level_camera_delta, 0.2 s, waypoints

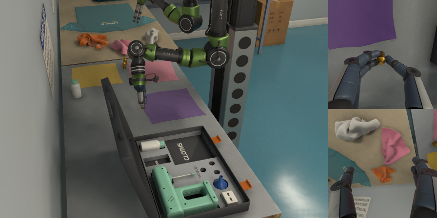R -155 641 2017, -24 94 24, -15 21 -97, 126, tips 0 -75 146, 12 74 147, -12 74 147. L -96 792 1230, 8 99 6, 5 5 -100, 10, tips 0 13 145, 12 -13 146, -12 -14 147. Base. Camera 884, 0 56 83, 100 0 0

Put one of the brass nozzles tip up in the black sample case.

L536496445498486499490t500491497i500507497m500510496
